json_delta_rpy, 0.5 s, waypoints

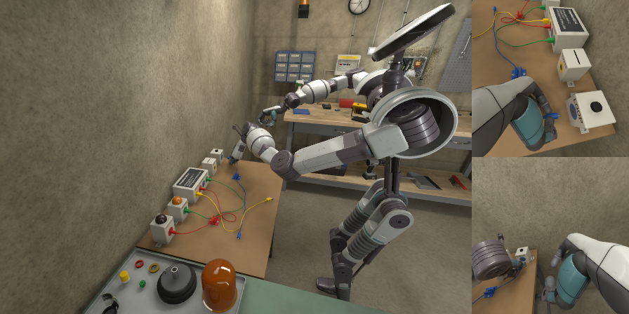R 604 -402 215, 22 60 -77, 94 -35 -1, 12, tips 24 36 133, 26 81 135, 9 54 93. L 785 -222 36, 52 -39 -76, 6 -87 49, 0, tips 24 -42 134, 27 -69 136, 9 -56 78. Base. Camera 388 1070 803, 24 -84 -49, -96 -27 -1

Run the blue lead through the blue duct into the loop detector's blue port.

{"right": {"position": {"x": 0.1, "y": 0.1, "z": 0.6}, "rotation": {"roll": 0.1, "pitch": -0.1, "yaw": 0.1}, "thumb": {"thumb_x": 0.1, "thumb_y": 0.1, "thumb_z": 0.0}, "index": {"index_x": 0.1, "index_y": 0.5, "index_z": -0.2}, "middle": {"middle_x": 0.0, "middle_y": 0.0, "middle_z": 0.1}}, "left": {"position": {"x": 0.8, "y": 2.4, "z": 2.4}, "rotation": {"roll": -0.5, "pitch": 0.6, "yaw": 1.4}, "thumb": {"thumb_x": 1.0, "thumb_y": -6.0, "thumb_z": -3.0}, "index": {"index_x": 1.0, "index_y": 6.0, "index_z": -3.0}, "middle": {"middle_x": 0.0, "middle_y": 0.0, "middle_z": 0.1}}, "base": {"forward": 0.0, "left": -0.1, "turn_left": 0.0}}
